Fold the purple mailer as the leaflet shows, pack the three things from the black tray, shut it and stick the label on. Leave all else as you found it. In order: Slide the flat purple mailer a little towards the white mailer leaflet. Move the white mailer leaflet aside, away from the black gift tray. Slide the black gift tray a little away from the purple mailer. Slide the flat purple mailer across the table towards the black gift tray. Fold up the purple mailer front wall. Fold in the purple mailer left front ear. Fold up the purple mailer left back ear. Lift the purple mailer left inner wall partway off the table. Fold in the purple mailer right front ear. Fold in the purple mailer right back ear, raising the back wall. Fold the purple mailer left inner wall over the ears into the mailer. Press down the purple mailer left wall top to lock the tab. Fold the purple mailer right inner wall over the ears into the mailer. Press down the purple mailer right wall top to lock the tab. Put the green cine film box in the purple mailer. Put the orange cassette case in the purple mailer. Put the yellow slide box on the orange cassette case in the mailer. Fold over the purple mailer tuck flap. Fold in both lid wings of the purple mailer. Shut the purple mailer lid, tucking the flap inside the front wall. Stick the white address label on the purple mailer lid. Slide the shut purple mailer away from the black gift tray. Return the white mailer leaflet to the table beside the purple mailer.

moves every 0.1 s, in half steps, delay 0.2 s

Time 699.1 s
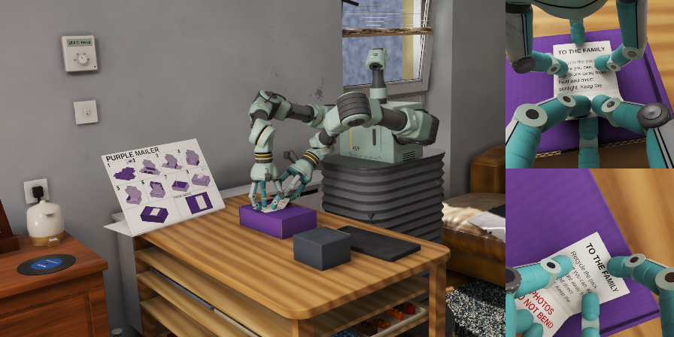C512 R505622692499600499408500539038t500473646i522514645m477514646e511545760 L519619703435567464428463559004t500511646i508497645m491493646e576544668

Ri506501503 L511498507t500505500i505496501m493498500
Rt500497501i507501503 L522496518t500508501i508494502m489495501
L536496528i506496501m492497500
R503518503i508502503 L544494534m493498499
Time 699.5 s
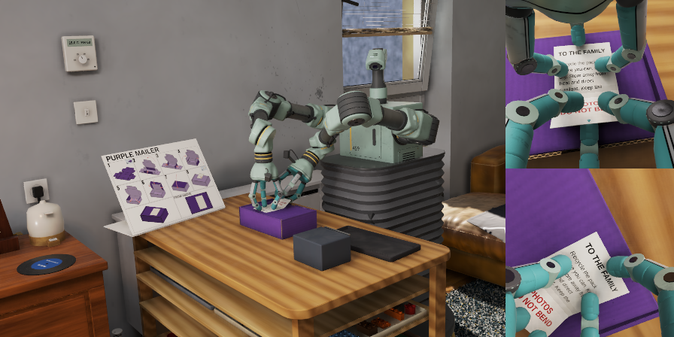C512 R505622692499600500408500539038t500472646i521513645m476513646e511545760 L520618704435567463428463559022t500518646i515492646m481488647e576544668

Ri510503504m500502501 L542494535t500502500i503498500m496501498
Ri508504503 L533496527m499502498
Ri509504503 Lm503502500
Rt500500501i509505503m502504501 Lm504502500
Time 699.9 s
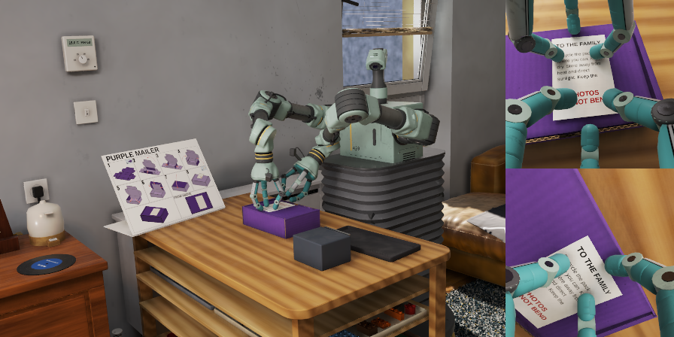C512 R505622692500600500408500539039t500471647i522512646m474511646e511545759 L526617709435567464428462559033t500523647i520489646m475487646e575541672

Rm502505501 Lm504501500
Ri510506503
Rm502505501
Ri510506503
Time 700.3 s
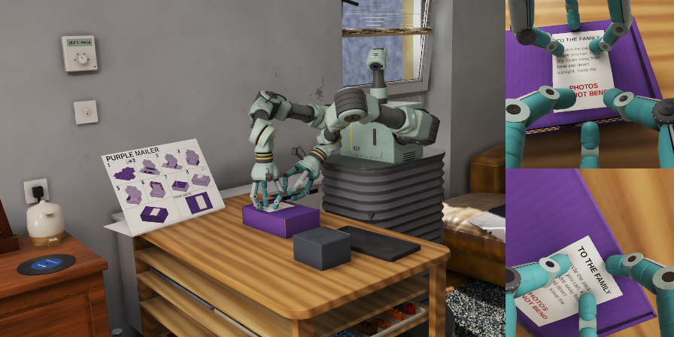C512 R506622692500600500408500539039t500471647i522512646m475513647e511545759 L527617709435567464428463559031t500523646i520488646m479488646e575541672

Ri510506503m501504501
Rt500501500 L497504500
Rt500501500
hold
Ri509506503
Rm500502501
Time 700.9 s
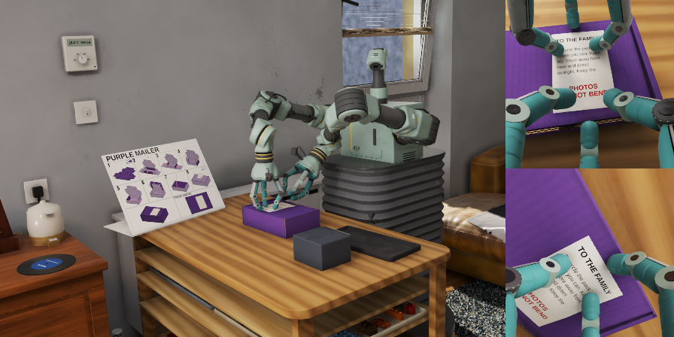C512 R506622692500600499408500539040t500472647i524513646m477515647e511545759 L526617709435567464428463559030t500523646i520488646m480488646e575542672

Rt500501499m499501501
hold
R498510504t500499499i511508503m497502501 L517504512505498493500t500509500i508496500m492496500
R498492504t500498500m497502501 L551510530512492483500t500515500i513493500m487493500
R494482499498500501500e506482501 L582520546520488471500
R484478490494498508500 L597534552523486462500
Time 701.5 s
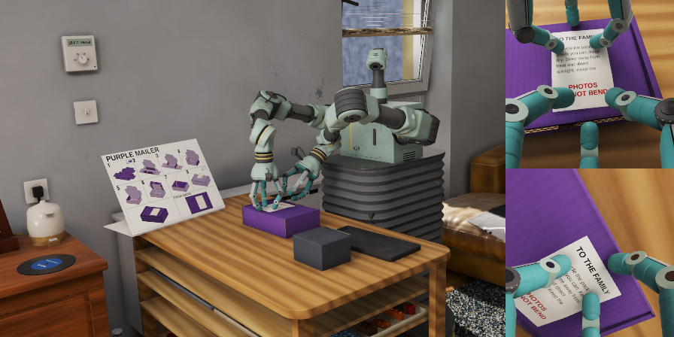C512 R505622692499600500408499539042t500471646i526514647m476516647e511545759 L529618710438570464426464557044t500531647i526485647m474485646e574542672

R481492487490498510500i499500499m500499499 L591554541525484461500i503498500
R488520489i493496498m500498499 L572578521525484461500
R495534497t500498500m499499499 L547580503522486467500
R499526498i496497499 L523558496
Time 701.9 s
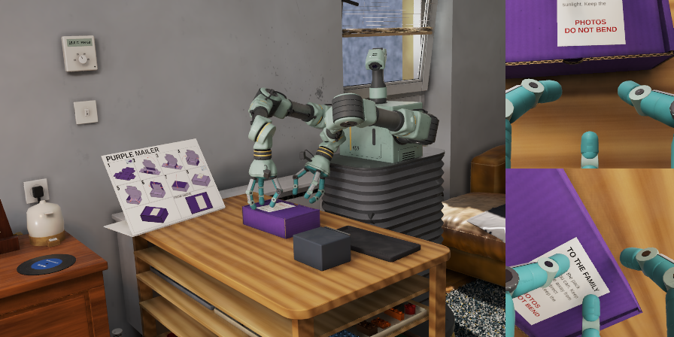C512 R503620690496600497408497538049t500471646i533520649m474516647e512543759 L542624717454583469417472548059t500538647i533482647m467481646e573545672

R505502503i498498499 L510530497507496489500
R512486508
R529482523m499501501 L503506500502500499500
R550486539
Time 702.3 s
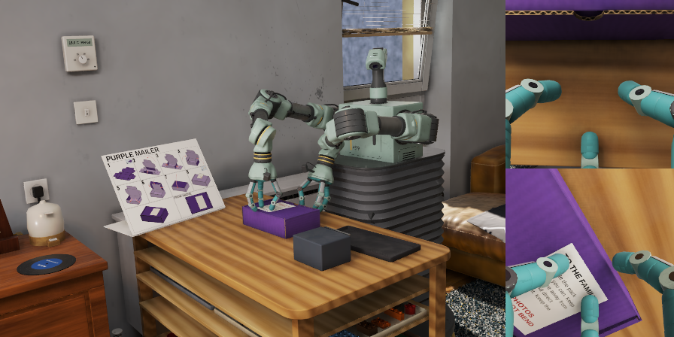C512 R503622690495600496408497538046t500470646i527516647m474515646e511544759 L547633717466591474411479541060t500538647i533481647m467481646e574555667

R554506543
R540524532 L501500502
R518526516t500499500i501501500m499500500
R507512505
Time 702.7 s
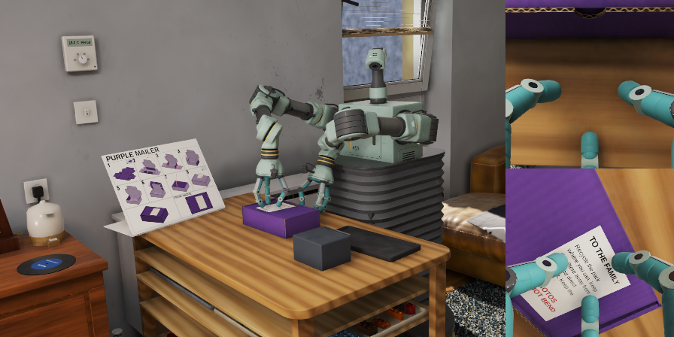C512 R509621695495600496408497538047t500469646i527516647m473516647e510540763 L547633717466591475411479541060t500538647i533481647m467481646e574556667

R511494507t500499500
R524478516
R537480526m498500501
R546498537
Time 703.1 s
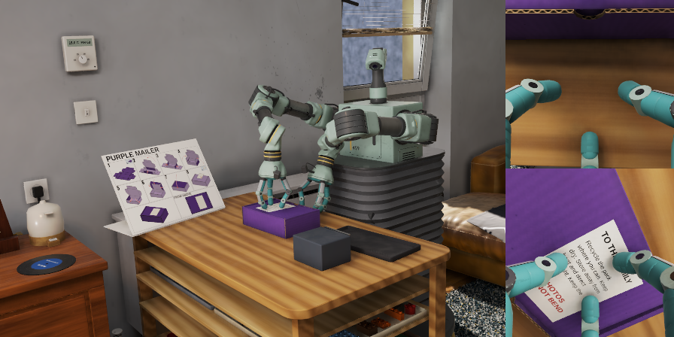C512 R511621696495600496408497538048t500468646i528516647m473516646e510539765 L546633716466591475411479541060t500538647i533481647m467481646e574556667

R542520535
R528530524
R513520510t500497501i502501500m498502500
R505496503
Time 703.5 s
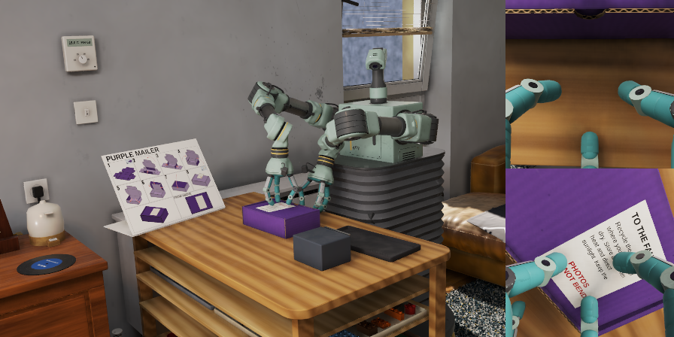C512 R518622701495600496408497538049t500468646i528516647m471516647e509537768 L547633717466591475412479541060t500538647i533481647m467481646e574555667

R504480502t500498500i502501500
R503464500t500498500m497501500
R501462502m499500500
R501474502
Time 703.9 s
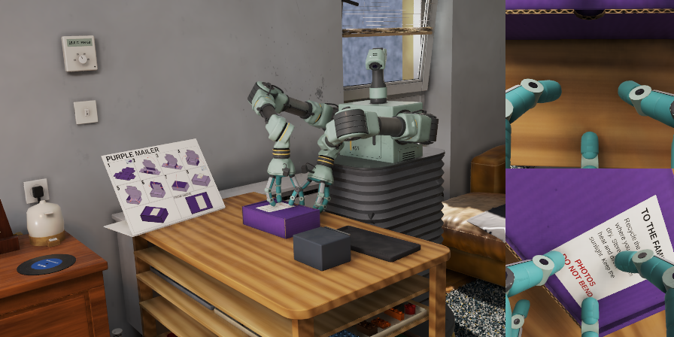C512 R518621702495600496408497538053t500466647i530517647m470518647e509537768 L546633716466591475411479541060t500538647i533481647m467481646e574556667

hold
hold
hold
hold
